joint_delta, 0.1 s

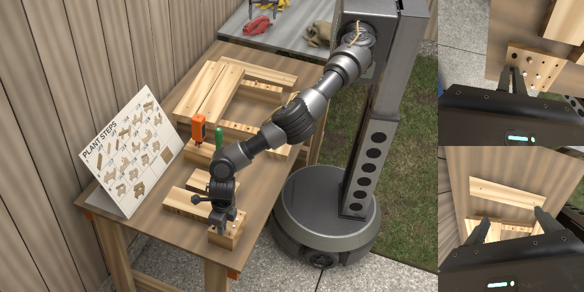R joints 121 42 -119 128 -71 13 69, 428 -288 314, 0 -1 -100, -98 -22 0, 95. L joints 83 67 -124 57 -54 18 -106, 422 705 86, 0 0 -100, -22 -97 0, 8. Torso joints 800. Base. Camera 261 1587 1338, 14 -70 -70, -98 -19 0

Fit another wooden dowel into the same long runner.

L510504500506491498498492
